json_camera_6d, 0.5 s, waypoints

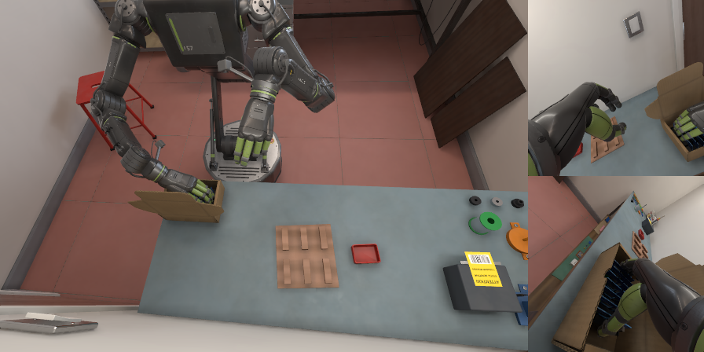R -242 73 861, 15 68 72, 98 0 -20, 96, tips 14 -22 119, 21 114 120, 4 110 124, -12 111 119, -28 103 103. L -52 -53 622, -22 70 68, 10 -67 73, 30, tips 15 -24 124, 24 -69 125, 7 -70 125, -10 -40 66, -21 -39 60. Base. Camera 813, -8 -46 -88
{"right": {"position": [-0.242, 0.073, 0.861], "rotation": [0.131, -0.736, 0.664, 0.980, -0.004, -0.199], "gripper": 0.096, "thumb": [0.014, -0.022, 0.119], "index": [0.021, 0.114, 0.120], "middle": [0.004, 0.110, 0.124], "ring": [-0.012, 0.111, 0.119], "little": [-0.028, 0.103, 0.103]}, "left": {"position": [-0.052, -0.053, 0.622], "rotation": [-0.971, -0.228, -0.072, 0.104, -0.674, 0.732], "gripper": 0.030, "thumb": [0.015, -0.024, 0.124], "index": [0.024, -0.069, 0.125], "middle": [0.007, -0.070, 0.125], "ring": [-0.010, -0.040, 0.066], "little": [-0.021, -0.039, 0.060]}, "base": [0.000, 0.000, 0.000]}

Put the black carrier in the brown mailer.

{"right": {"position": [-0.241, 0.079, 0.873], "rotation": [0.132, -0.735, 0.665, 0.980, -0.004, -0.199], "gripper": 0.096, "thumb": [0.012, -0.002, 0.124], "index": [0.020, 0.099, 0.125], "middle": [0.004, 0.102, 0.125], "ring": [-0.012, 0.105, 0.121], "little": [-0.028, 0.103, 0.103]}, "left": {"position": [-0.053, -0.054, 0.622], "rotation": [-0.971, -0.229, -0.073, 0.104, -0.674, 0.732], "gripper": 0.030, "thumb": [0.015, -0.024, 0.124], "index": [0.024, -0.069, 0.125], "middle": [0.007, -0.070, 0.125], "ring": [-0.010, -0.040, 0.065], "little": [-0.021, -0.039, 0.060]}, "base": [0.000, 0.000, 0.000]}
